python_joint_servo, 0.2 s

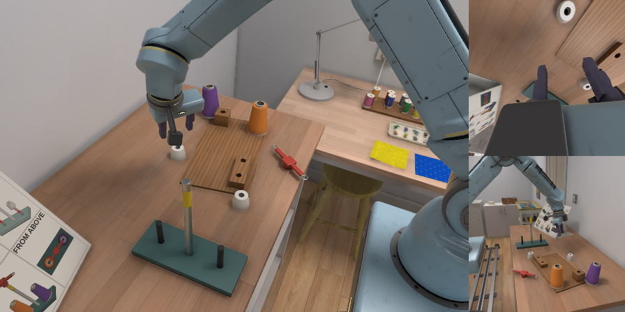R joints 11 40 17 96 -43 45 48, 634 -19 142, 17 -14 -98, -56 -83 2, 50. Torso joints 511. Camera 279 465 587, 28 -70 -65, -91 -41 6
arm.servo_j([0.187, 0.706, 0.300, 1.683, -0.757, 0.783, 0.838])
arm.gripper.move(0.050)
torso.move(0.511)

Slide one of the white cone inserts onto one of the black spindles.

arm.servo_j([0.162, 0.779, 0.208, 1.664, -0.795, 0.649, 0.960])
